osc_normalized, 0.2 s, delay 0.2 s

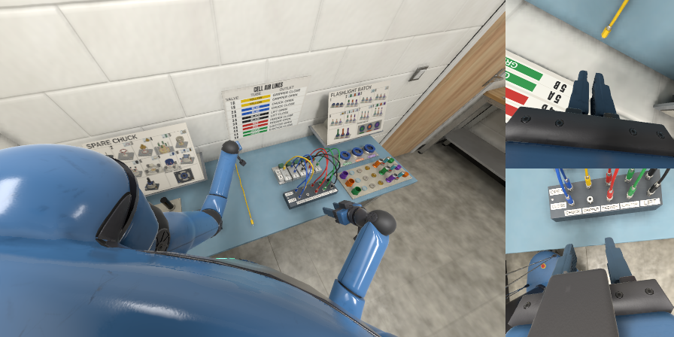R 483 -185 1034, 40 40 -82, 70 -71 0, 45. L 647 370 1011, 58 31 -75, -70 66 -27, 10. Base. Head 22 55. Camera 97 27 1733, 53 21 -82, 37 -93 0

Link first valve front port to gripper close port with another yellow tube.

[0.000, 0.000, 0.000, 0.000, 0.000, 0.000, 0.04, 0.026, 0.008, -0.168, 0.152, 0.050, -0.110, 0.45, 0.000, 0.000, 0.000, 0.000, 0.000]
